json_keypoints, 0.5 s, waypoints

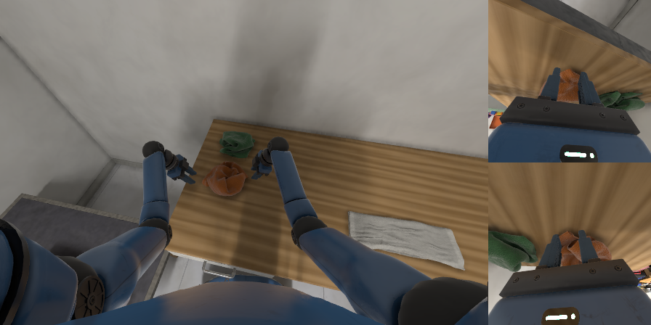R 594 -20 862, 6 35 -93, -99 -6 -9, 35. L 559 265 856, 5 -45 -89, 100 7 2, 36. Base. Head 3 54. Camera 103 4 1630, 58 3 -81, 5 -100 0
{"right": {"points": [586.3, -62.2, 974.2, 621.6, -18.5, 864.6, 566.7, -22.1, 859.4]}, "left": {"points": [553.4, 318.8, 963.6, 586.9, 266.8, 857.0, 530.8, 263.1, 856.0]}, "base": [0.0, 0.0, 0.000], "head": [0.051, 0.950]}

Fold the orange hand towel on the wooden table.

{"right": {"points": [604.4, -34.2, 977.2, 631.8, 6.3, 864.2, 581.7, -16.0, 857.6]}, "left": {"points": [553.5, 319.1, 963.8, 587.0, 267.1, 857.2, 530.9, 263.4, 856.2]}, "head": [0.050, 0.950]}
